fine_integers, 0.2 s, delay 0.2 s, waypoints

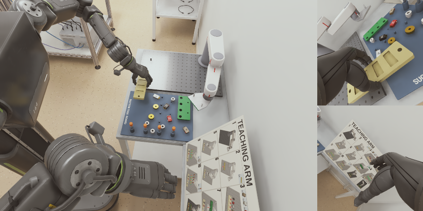R 442 -298 355, 0 0 -100, 100 0 0, 81, tips 13 -10 103, 18 89 104, 3 90 105, -11 90 102, -24 88 86. L 428 233 66, -1 0 -100, -98 18 1, 45, tips 13 -10 104, 20 -67 105, 5 -67 105, -8 -34 48, -18 -34 44. Base. Camera 446 -411 807, 6 57 -82, 100 -7 2
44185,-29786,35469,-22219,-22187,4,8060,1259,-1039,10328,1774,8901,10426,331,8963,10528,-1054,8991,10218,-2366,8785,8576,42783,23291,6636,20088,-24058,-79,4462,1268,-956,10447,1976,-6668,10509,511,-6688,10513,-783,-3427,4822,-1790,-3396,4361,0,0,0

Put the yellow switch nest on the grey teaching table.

44193,-29840,35454,-22229,-22193,1,8060,1252,-1034,10329,1776,8898,10428,330,8961,10529,-1056,8989,10218,-2367,8783,8577,46024,34115,6449,20247,-24007,-94,3023,1373,-3268,9977,1864,-5339,10260,540,-5564,10205,-787,-3453,4787,-1770,-3413,4320,68,92,4
